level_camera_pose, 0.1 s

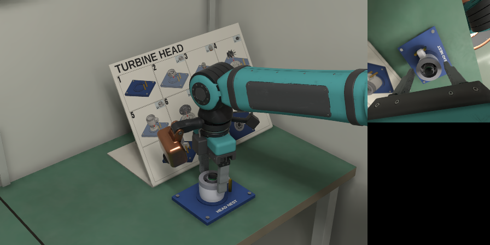R 60 722 1000, 0 100 0, 43 0 -90, 74. Camera 787, 0 50 86, 100 1 0
R515681500500600500543500410074

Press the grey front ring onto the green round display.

R515677500
